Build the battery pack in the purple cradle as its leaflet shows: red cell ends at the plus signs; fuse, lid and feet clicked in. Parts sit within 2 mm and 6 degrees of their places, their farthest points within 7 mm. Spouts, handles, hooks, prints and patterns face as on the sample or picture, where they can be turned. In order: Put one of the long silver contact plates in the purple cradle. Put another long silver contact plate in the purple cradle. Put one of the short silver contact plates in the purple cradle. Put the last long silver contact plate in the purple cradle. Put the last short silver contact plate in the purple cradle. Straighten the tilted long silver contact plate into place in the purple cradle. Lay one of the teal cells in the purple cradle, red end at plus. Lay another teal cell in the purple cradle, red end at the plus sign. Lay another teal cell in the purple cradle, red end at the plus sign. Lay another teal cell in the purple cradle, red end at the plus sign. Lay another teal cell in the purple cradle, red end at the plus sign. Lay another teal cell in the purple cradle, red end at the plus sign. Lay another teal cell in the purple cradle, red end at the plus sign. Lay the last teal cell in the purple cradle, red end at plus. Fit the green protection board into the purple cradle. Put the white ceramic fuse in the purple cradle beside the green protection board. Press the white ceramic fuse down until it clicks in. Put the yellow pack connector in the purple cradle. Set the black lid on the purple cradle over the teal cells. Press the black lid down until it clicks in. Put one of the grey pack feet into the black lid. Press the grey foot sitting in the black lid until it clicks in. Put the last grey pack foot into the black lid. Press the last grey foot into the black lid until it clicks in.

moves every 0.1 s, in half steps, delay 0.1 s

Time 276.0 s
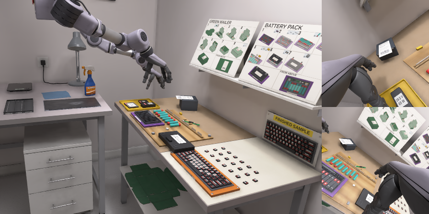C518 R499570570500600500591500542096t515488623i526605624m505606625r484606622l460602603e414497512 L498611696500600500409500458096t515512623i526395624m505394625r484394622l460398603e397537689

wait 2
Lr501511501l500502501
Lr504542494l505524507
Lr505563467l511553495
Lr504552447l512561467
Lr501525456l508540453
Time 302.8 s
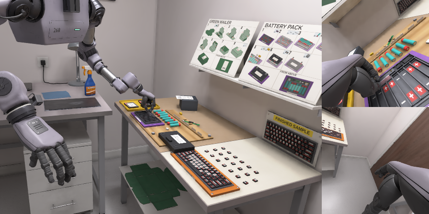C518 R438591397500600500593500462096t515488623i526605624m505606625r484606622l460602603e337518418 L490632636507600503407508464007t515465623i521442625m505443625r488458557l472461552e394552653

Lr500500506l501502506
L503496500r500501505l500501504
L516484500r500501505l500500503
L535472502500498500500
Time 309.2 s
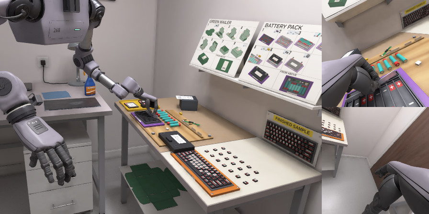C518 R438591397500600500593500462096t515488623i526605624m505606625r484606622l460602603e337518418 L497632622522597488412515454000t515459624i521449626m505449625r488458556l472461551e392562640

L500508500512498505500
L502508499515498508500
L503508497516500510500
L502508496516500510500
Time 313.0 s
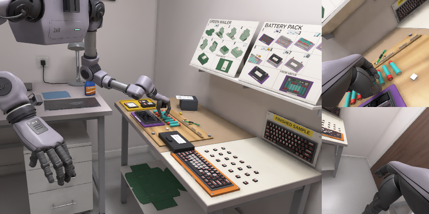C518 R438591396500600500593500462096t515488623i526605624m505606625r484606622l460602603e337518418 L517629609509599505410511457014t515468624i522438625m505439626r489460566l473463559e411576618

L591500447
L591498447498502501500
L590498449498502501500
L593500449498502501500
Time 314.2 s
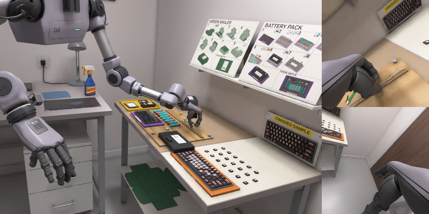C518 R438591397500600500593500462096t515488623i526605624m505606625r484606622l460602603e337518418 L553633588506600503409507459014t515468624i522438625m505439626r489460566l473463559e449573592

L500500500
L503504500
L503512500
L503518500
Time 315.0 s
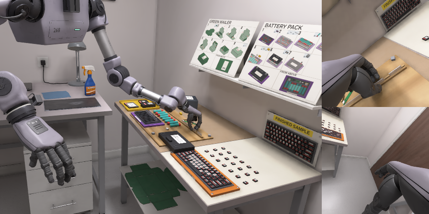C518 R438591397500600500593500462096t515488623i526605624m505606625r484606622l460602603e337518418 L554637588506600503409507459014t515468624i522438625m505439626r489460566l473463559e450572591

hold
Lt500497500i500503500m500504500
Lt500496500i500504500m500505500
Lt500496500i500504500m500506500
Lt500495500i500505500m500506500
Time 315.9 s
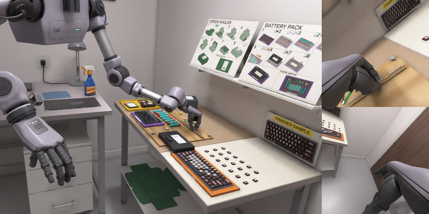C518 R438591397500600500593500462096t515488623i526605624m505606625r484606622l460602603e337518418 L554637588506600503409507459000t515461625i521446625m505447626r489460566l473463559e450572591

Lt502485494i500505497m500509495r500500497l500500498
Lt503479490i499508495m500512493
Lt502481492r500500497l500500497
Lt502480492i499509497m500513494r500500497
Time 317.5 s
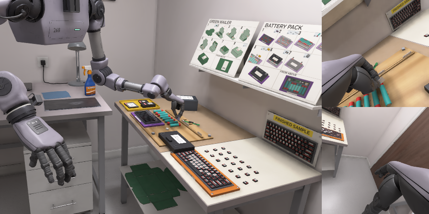C518 R438591397500600500593500462096t515488623i526605624m505606625r484606622l460602603e337518418 L527626604509600497408507461000t515459624i521447625m505449625r488458556l472461551e418576618

L405500555492502499500
L408502555493500501500
L408502555494500499500
L408500555493502498500
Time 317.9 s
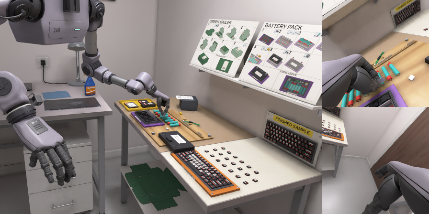C518 R438591397500600500593500462096t515488623i526605624m505606625r484606622l460602603e337518418 L507626615510599492408506461000t515459624i521447625m505449625r488458556l472461551e401566638

L407500557493502498500
L408500555493502498500
L410502554493502498500
L410502554493502498500
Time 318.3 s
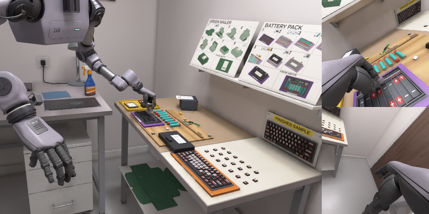C518 R438591397500600500593500462096t515488623i526605624m505606625r484606622l460602603e337518418 L487626627511598487408506462000t515459624i521447625m505449625r488458556l472461551e390546658

L420510548494502499500
L443522532494500499500
L469524516
L487514506
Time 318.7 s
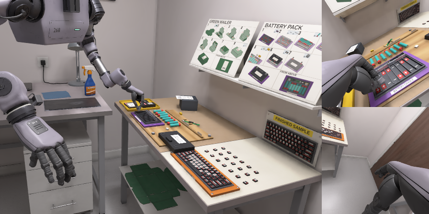C518 R438591397500600500593500462096t515488623i526605624m505606625r484606622l460602603e337518418 L473629635512598483407505463000t515459624i521447625m505449625r488458556l472461551e387534665

hold
hold
hold
L502506496500512497500
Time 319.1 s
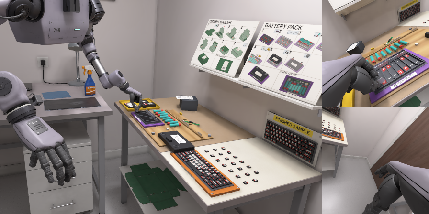C518 R438591397500600500593500462096t515488623i526605624m505606625r484606622l460602603e337518418 L472630636512598483407505462000t515459624i521447625m505449625r488458556l472461551e387534665

L501512494501522494500
L497510497501516494500
L493504498
L493502501500502500500
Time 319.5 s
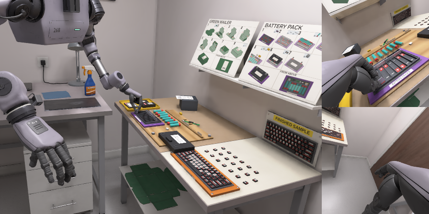C518 R438591397500600500593500462096t515488623i526605624m505606625r484606622l460602603e337518418 L472632635514597482404508472000t515459624i521447625m505449625r488458556l472461551e389534666

L497504503504502502500
L501506502515502506500
L502508493523500509500
L501512492528500508500t501481492m500510495r500499500l500499499
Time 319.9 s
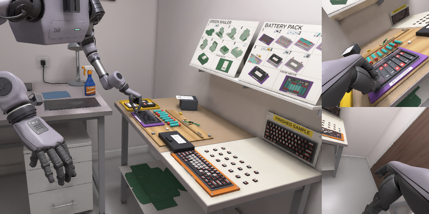C518 R438591397500600500593500462096t515488623i526605624m505606625r484606622l460602603e337518418 L471633635511599489404508474000t516459624i521447625m505449625r488458556l472461551e385538661

L501516492525500505500
L499516496
L499512498
L500504500
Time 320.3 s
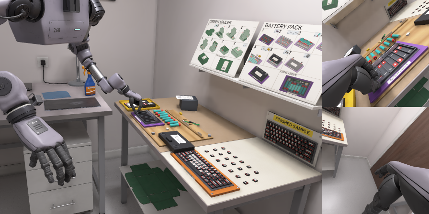C518 R438591397500600500593500462096t515488623i526605624m505606625r484606622l460602603e337518418 L471635634508600502404508475000t515459624i521447625m505449625r488457556l472460550e381544654

L500502500
L501502502
hold
hold
Lt501490496i500505498m500505497
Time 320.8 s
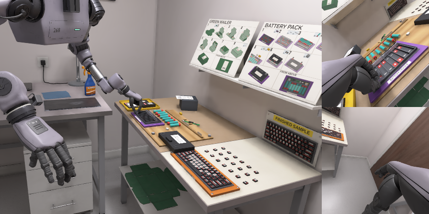C518 R438591397500600500593500462096t515488623i526605624m505606625r484606622l460602603e337518418 L471635634508600502404508475000t515461624i521445625m505448626r488457556l472460550e381544655

Lt500499500i500501500m500501500
Lt500501500i500499500m500499500
hold
Lt500500499i500499500m500499500
L500500500t500501500i500499500m500499500
Lt500505500i501495500m500494500
Lt500508500i501493500m500491499r500502505l500501504
Lt500508500i501494500m500493500r500501505l500501505
Lt500503500i500498500m500496500r500501505l500501505
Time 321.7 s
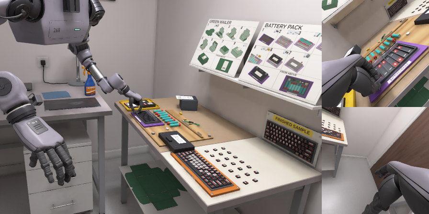C518 R438591397500600500593500462096t515488623i526605624m505606625r484606622l460602603e337518418 L471635634508600502404508475011t515466624i522440625m505441625r488458558l472460552e381544655

L504490499r500501505l500501505
L512470498r500501505
L532464492500498500500r500501504l500501503
L564476483501496502500
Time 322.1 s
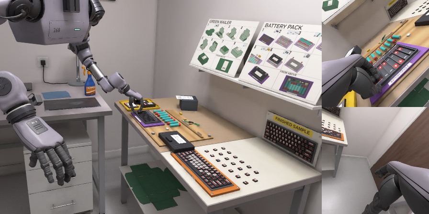C518 R438591397500600500593500462096t515488623i526605624m505606625r484606622l460602603e337518418 L473631634508600502404508475014t515468624i522439625m505439625r489459564l473462558e384542657

L593490472501494502500r500501501
L604496468500492500500
L605498470500492500500
L601500471500492500500
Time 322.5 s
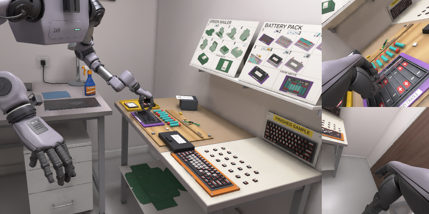C518 R438591397500600500593500462096t515488623i526605624m505606625r484606622l460602603e337518418 L492629629507600502405508470014t515468624i522439625m505439625r489460566l473462559e395557648

L602498470500492500500
L605498470502492499500
L603498471502494499500
L601500471500492500500
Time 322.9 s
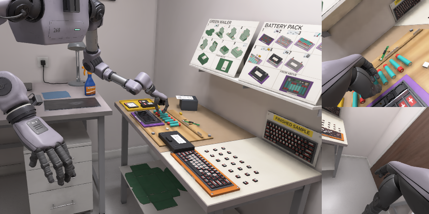C518 R438591397500600500593500462096t515488623i526605624m505606625r484606622l460602603e337518418 L514629622507600503407508465014t515468624i522439625m505439625r489460566l473462559e412570634

L602500470500492500500
L601502471500492500500
L586510475500494500500
L560522484502496499500
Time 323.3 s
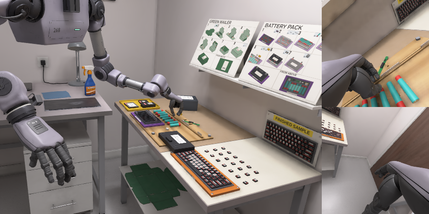C518 R438591397500600500593500462096t515488623i526605624m505606625r484606622l460602603e337518418 L536629616506600502409507460014t515468624i522439625m505439625r489460566l473462559e432574619

L529526491
L510516497
L502504499500500500500
hold
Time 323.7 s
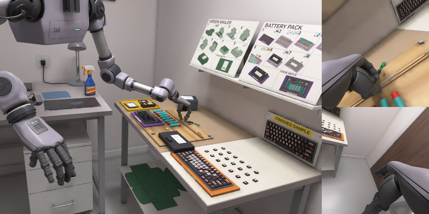C518 R438591397500600500593500462096t515488623i526605624m505606625r484606622l460602603e337518418 L542633614506600503409507459014t515468624i522439625m505439625r489460566l473462559e436574615

hold
hold
L503510500
L503520500500498500500
L502522499
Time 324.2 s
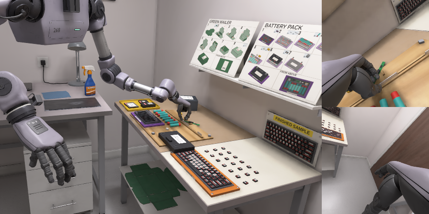C518 R438591397500600500593500462096t515488623i526605624m505606625r484606622l460602603e337518418 L542635614506600503409507458014t515468624i522439625m505439625r489460566l473462559e437574614

L500518500
hold
hold
hold
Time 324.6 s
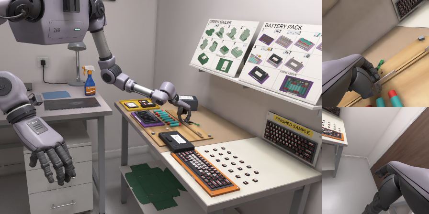C518 R438591397500600500593500462096t515488623i526605624m505606625r484606622l460602603e337518418 L542637614506600503410507458014t515468624i522439625m505439625r489460566l473462559e437575613

Lt500498500i500502500m500504500
Lt500496500i500504500m500505500
Lm500505500
Lt500497500i500504500m500505500
Lt500497500i500504500m500505500
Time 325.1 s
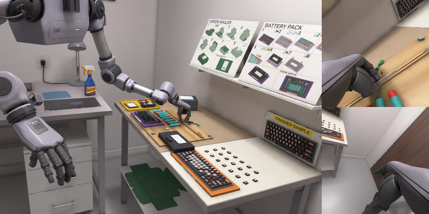C518 R438591397500600500593500462096t515488623i526605624m505606625r484606622l460602603e337518418 L542637614506600503410507458006t515464624i521443625m505444625r489460566l473462559e437575613

Lt500497500i500504500m500505500
Lt500497500i500504500
Lt500497500i500504500m500501499
Lt500496499i500502499m500504498
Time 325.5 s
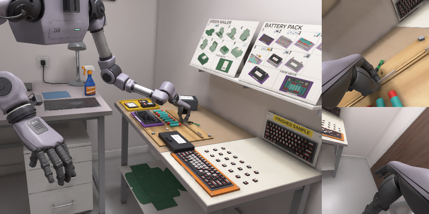C518 R438591397500600500593500462096t515488623i526605624m505606625r484606622l460602603e337518418 L542637614506600503410507458000t515462624i521447625m505447626r489460566l473462559e437575613

Lt501486494i500506497m500509495r500499498l500500498
L500502500t503477490i499510495m500513493r500500497
Lt503477489i499511495m500514492l500500497
Lt503477490i499511495m500515492r500500497
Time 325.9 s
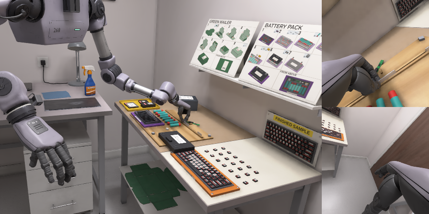C518 R438591397500600500593500462096t515488623i526605624m505606625r484606622l460602603e337518418 L542637614506600503410507458000t515460623i521448624m505447626r489460564l473462557e437575613

Lr500500497l500500498
L500496500l500500498
L499490498r500500497l500500498
L496474501
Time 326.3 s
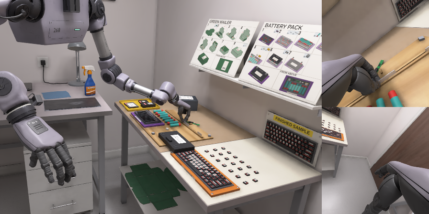C518 R438591397500600500593500462096t515488623i526605624m505606625r484606622l460602603e337518418 L542637614506600503409507458000t515459623i521448624m505447626r489460561l473462555e437575613

L488454502499500498500r500499497l500499498
L465452508496500498500
L432464512494502499500
L405480517492504499500i499512495r500499499l500499498
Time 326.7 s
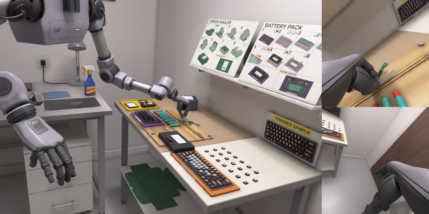C518 R438591397500600500593500462096t515488623i526605624m505606625r484606622l460602603e337518418 L537628615508600501410507458000t515459623i521448625m505449625r488459557l473461553e429574621

L390492518490504498500
L387498521490502498500
L386500519490502498500r500499499l500499499
L387500521490504498500
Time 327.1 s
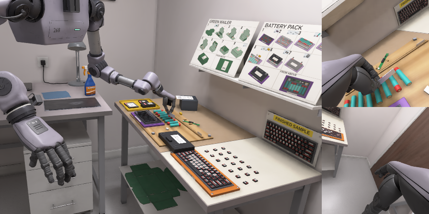C518 R438591397500600500593500462096t515488623i526605624m505606625r484606622l460602603e337518418 L514626619509599495409507459000t515459623i521447625m505449625r488458557l472460551e407567637

L387502521489504496500
L386502519487504497500
L388502518489504499500
L402508517492502499500
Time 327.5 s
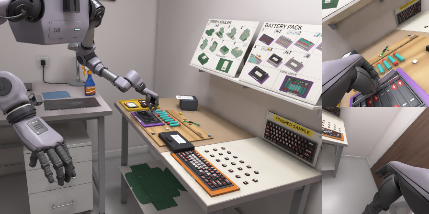C518 R438591397500600500593500462096t515488623i526605624m505606625r484606622l460602603e337518418 L490626622511599487408506462000t515459623i521447625m505449625r488457556l472460550e388552651

L431522514493502498500
L458524506
L481514503
L498502501498500501500
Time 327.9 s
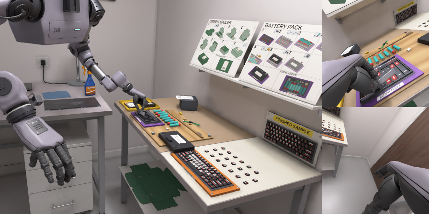C518 R438591397500600500593500462096t515488623i526605624m505606625r484606622l460602603e337518418 L477630625512598483408505462000t515459623i521448625m505449625r488457556l472460550e382547653

L501500502
hold
L502504499502502496500
L502510496504502492500
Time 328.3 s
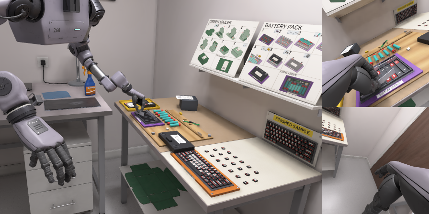C518 R438591397500600500593500462096t515488623i526605624m505606625r484606622l460602603e337518418 L477630625512598483407505463000t515459623i521448625m505449625r488457556l472460550e382547653

L498510494504502492500
L493506495
L493504501
L494504505500502500500
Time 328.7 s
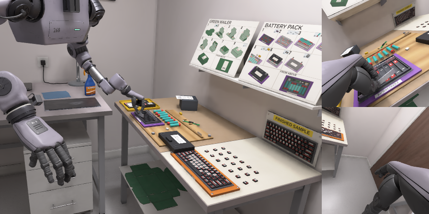C518 R438591397500600500593500462096t515488623i526605624m505606625r484606622l460602603e337518418 L476632624516597485407510464000t515459623i521448625m505449625r488457556l472460550e380548650

L497504503504502502500
L500506500508502504500
L500508497512500505500
L499510496516500507500
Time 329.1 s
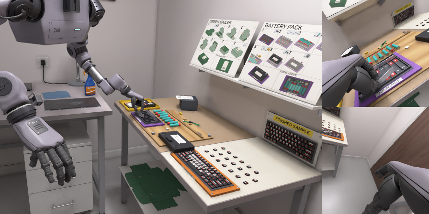C518 R438591397500600500593500462096t515488623i526605624m505606625r484606622l460602603e337518418 L476632624515598488407510466000t515459623i521447625m505450625r488457556l472460550e380550648

L502510493518500506500
L502512493518500506500
L501516492514498504500
L502516493511498501500
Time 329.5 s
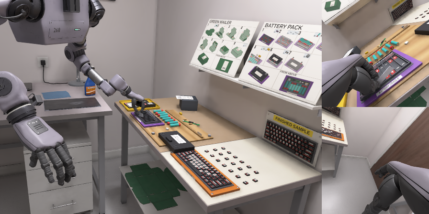C518 R438591397500600500593500462096t515488623i526605624m505606625r484606622l460602603e337518418 L476634624511599500406510467000t515459623i521448625m505449625r488457556l472460550e378555641

L501514494
L502510496503500500500
L502506499
hold
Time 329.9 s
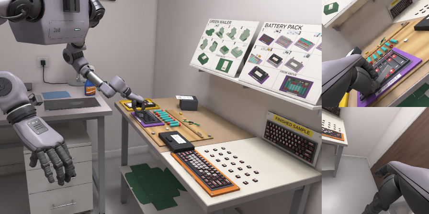C518 R438591397500600500593500462096t515488623i526605624m505606625r484606622l460602603e337518418 L476634624511599504406512467000t515459623i521448625m505450625r488457556l472460550e378556639

L502506499
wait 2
Lt502489496i499507498m500506497
Lt499500500i500501500m500501500
Lt500501500i500499500m500499500
hold
Lt500500499i500499499m500499499
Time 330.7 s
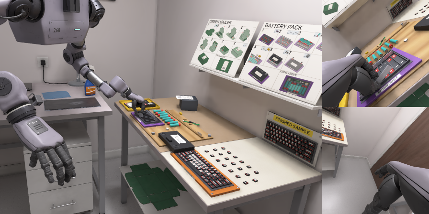C518 R438591397500600500593500462096t515488623i526605624m505606625r484606622l460602603e337518418 L476635623511599504406512467000t514461624i521447625m505448626r488457556l472460550e378556639

Li500499500m500499500
Lt500504500i501494500m500495500
Lt501507501i501493500m500491500r500502505l500501504
Lt501509501r500501505l500501505
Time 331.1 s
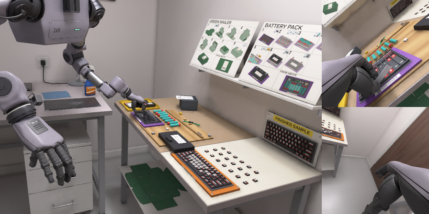C518 R438591397500600500593500462096t515488623i526605624m505606625r484606622l460602603e337518418 L476635623511599504406512467004t514463623i521443625m505445625r488457556l472460550e378556639

Lt501505501r500501505l500501505
L503488497t500501500r500501506l500501504
L509470495t500498500l500501504
L530464483r500501504l500501503
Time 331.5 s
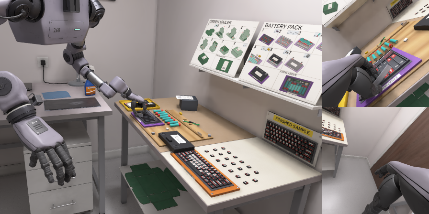C518 R438591397500600500593500462096t515488623i526605624m505606625r484606622l460602603e337518418 L477633623511599504406512467016t515469624i522439625m505439625r489460563l473461556e378556640

L560476466500498500500l500501502
L583488449498496501500
L595498445t501497500
L599502444501498502500
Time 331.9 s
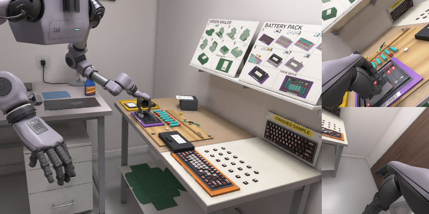C518 R438591397500600500593500462096t515488623i526605624m505606625r484606622l460602603e337518418 L490628616510599504407511465015t515469624i522439625m505439625r489460566l473462559e389567629

L595500445501496502500
L593498443498496501500
L593498446
L596500446500498500500
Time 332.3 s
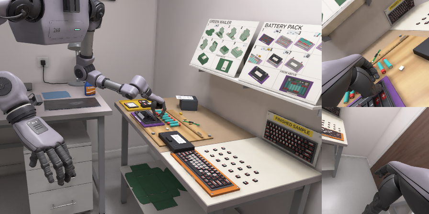C518 R438591397500600500593500462096t515488623i526605624m505606625r484606622l460602603e337518418 L510629604509600504407510463013t515467624i522439625m505439625r489460566l473462559e407577613

L591500447501496502500
L590500446
L593498446498498501500
L593498446
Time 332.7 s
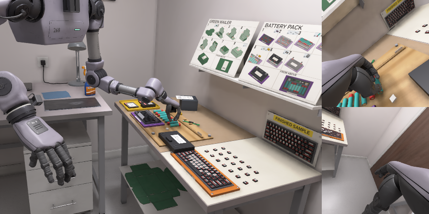C518 R438591397500600500593500462096t515488623i526605624m505606625r484606622l460602603e337518418 L530629592508600504408509462013t515467624i522439625m505439625r489460566l473462559e427578599

L591498447498496501500
L590500446
L590502446500498500500
L577510454500498500500
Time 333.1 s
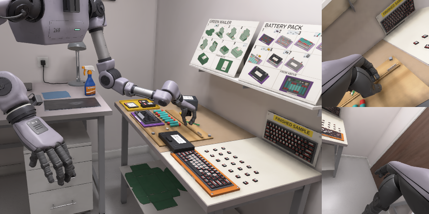C518 R438591397500600500593500462096t515488623i526605624m505606625r484606622l460602603e337518418 L550629581506600503409507460013t515467624i522439625m505439625r489460566l473462559e448573586

L553524469
L528528484
hold
L500506500
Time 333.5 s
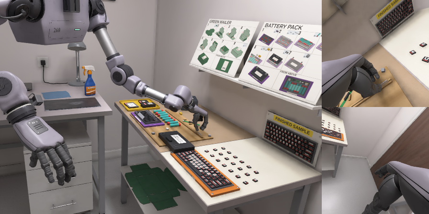C518 R438591397500600500593500462096t515488623i526605624m505606625r484606622l460602603e337518418 L560633575506600503409507459013t515467624i522439625m505439625r489460566l473462559e457568581

hold
hold
hold
L502508499499498498500
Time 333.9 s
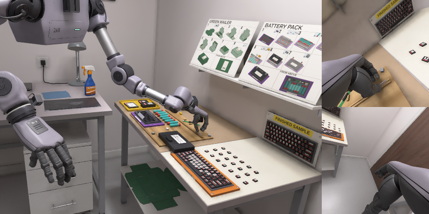C518 R438591397500600500593500462096t515488623i526605624m505606625r484606622l460602603e337518418 L560633575506600503409507459013t515467624i522439625m505439625r489460566l473462559e457568581

L502518499
L502520499
L500518500
hold
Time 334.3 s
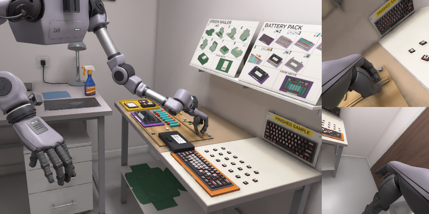C518 R438591397500600500593500462096t515488623i526605624m505606625r484606622l460602603e337518418 L560637575507600503410507458013t515467624i522439625m505439625r489460566l473462559e458567581

L500504500
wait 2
Lt500498500m500502500
Lt500495500i500503500m500505500
hold
